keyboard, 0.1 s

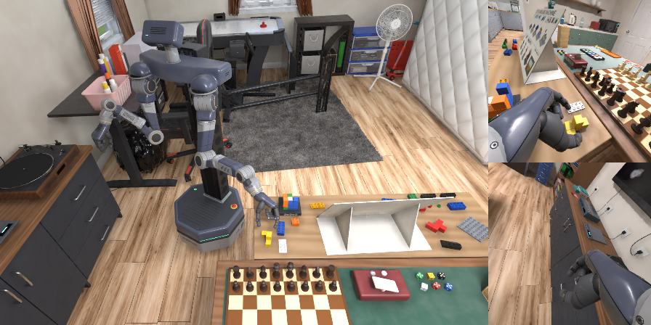R -792 859 1207, 0 100 0, -53 0 -85, 16, tips 15 25 124, 15 69 125, 7 43 74, -10 40 66, -21 39 60. L 46 950 731, -12 70 -70, -99 0 17, 34, tips 15 -13 124, 15 -80 125, 6 -44 75, -10 -40 66, -22 -39 60. Base. Camera 1021, -3 64 77, 100 5 0

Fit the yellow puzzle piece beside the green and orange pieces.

L> a1 f8 x1
